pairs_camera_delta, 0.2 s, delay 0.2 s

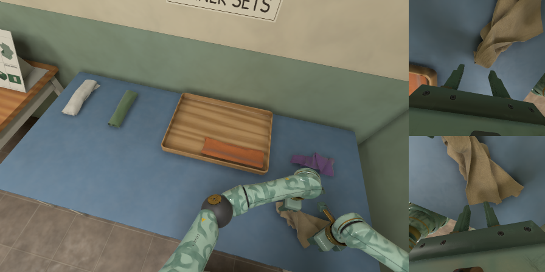R 400 369 741, -5 53 85, 87 -39 29, 31. L 306 254 807, -4 52 85, -23 82 -52, 57. Base. Camera 874, 5 -53 -85

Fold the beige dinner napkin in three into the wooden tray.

R: position x=-1 y=+19 z=+21 rotation rx=-0.3 ry=+0.7 rz=+0.6 | L: position x=-2 y=+27 z=+17 rotation rx=+0.0 ry=-0.3 rz=-0.4 grip=+5 | base forward=+0 left=+0 turn_left=+0.0
